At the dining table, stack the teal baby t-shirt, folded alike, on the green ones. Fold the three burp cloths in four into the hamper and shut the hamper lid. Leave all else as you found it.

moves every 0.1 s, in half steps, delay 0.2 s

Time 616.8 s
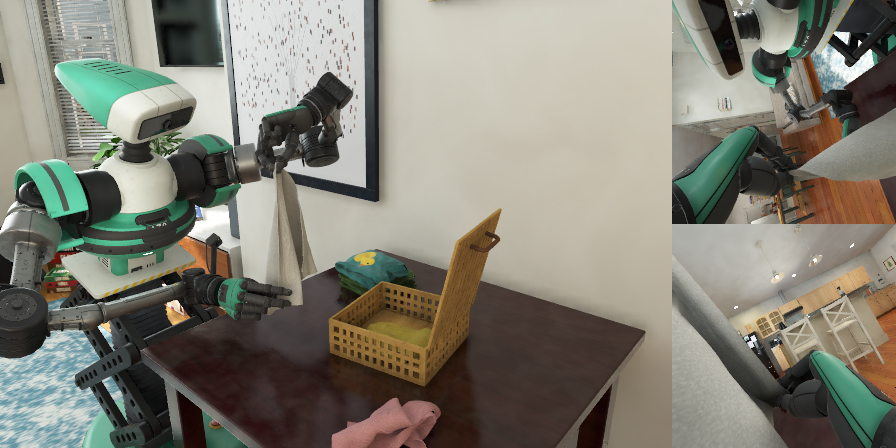C518 R473614484598519497505463407000t513541625i524551626m503549626r490543556l478542551e359610456 L471553502490562422599500487000t513461625i525452625m507453625r490457556l478458551e491563604

hold
R499500496499498504500 L501502504
R499496492497496508500 L503504507498500500500
R500492488494492511500 L504506509496500501500
R501490484493490515500 L506508511494500501500
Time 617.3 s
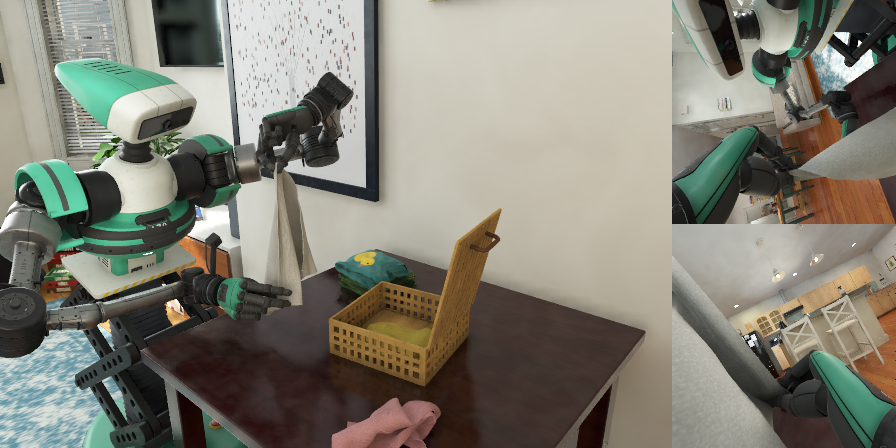C518 R473614483598520498506463407000t513541625i524551626m503549626r490543556l478542551e358609456 L471553502490562422599500487000t513461625i525452625m507453625r490457556l478458551e491563604

R501486482491488517500 L508508512494500501500
R502486480491488519500 L510508512494502501500
R502484480491488519500 L510510514492502501500
R502484480491488519500 L508512514494500501500
R502482480490486521500e482450485 L510512514494500501500
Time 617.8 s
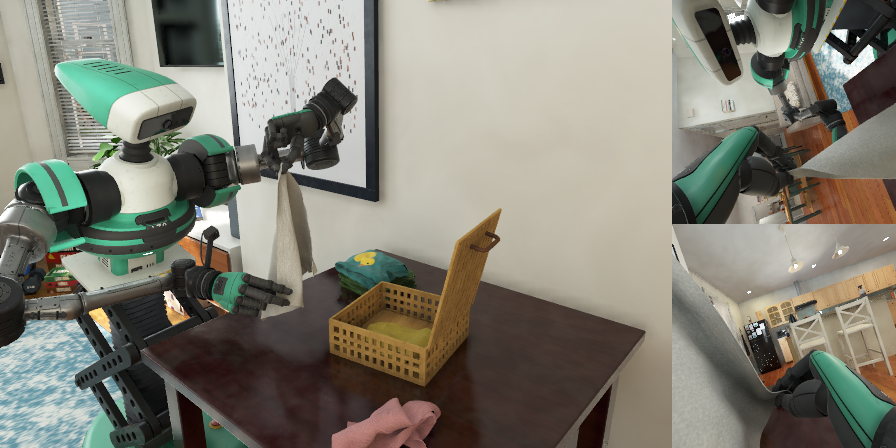C518 R473611478593536506522457412000t513541625i524551626m503549627r490543556l478542551e353602452 L473555505489557418599500486000t513461625i525452625m507453625r490457556l478458551e491566609

R501482482488486520500e484448485 L508512512494502501500
R503482482489488518500 L508512512492502501500
R503482482491488519500t504521492 L508512512492502501500
R503480482491488519500 L510514512493500503500
R501482482491488519500 L508514512493500503500
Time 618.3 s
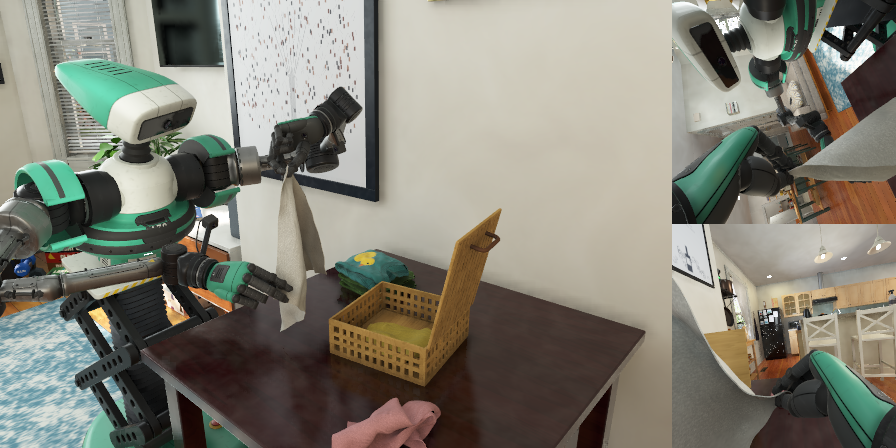C518 R474606474584553512540455420000t513541625i524551626m503549627r490543556l478542551e348591448 L475557508488551415599500486000t513461625i525452625m507453625r490457556l478458551e491570614

R501482482491486519500 L508514512494502501500e497504518
R501480482491486519500 L510514512494502501500e497502516
R503478482490488521500 L510516510492500501500e495506519
R503476482490488521500 L510518510492500501500
R503476484491488519500 L508518512494500501500
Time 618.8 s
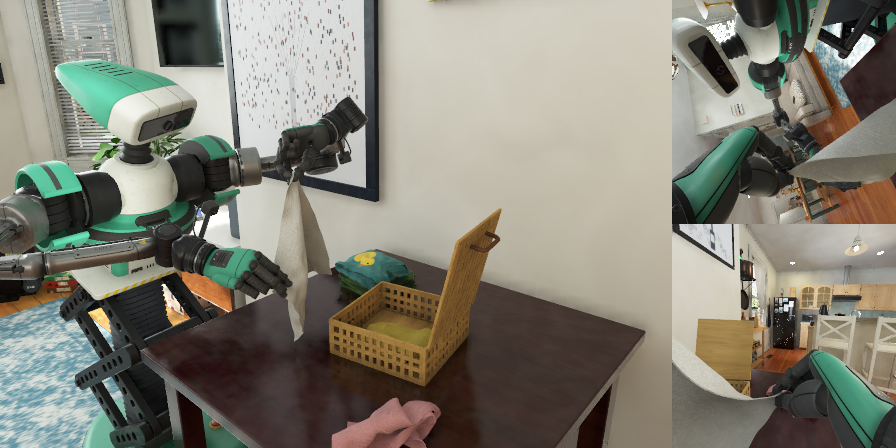C518 R474602469571568516557457431000t513541625i524551626m503549627r490543556l478542551e346580447 L478561511486545412599500485000t513461625i525452625m507453625r490457556l478458551e490573619

R502480486491488519500 L508520512494502501500
R503476484491486519500 L511518508494502501500
R503476484490486521500 L511520508494500501500
R502476486490488521500 L508520510491500503500e499518508
R504476489489488518500e515456509 L508518510491502503500e499520506
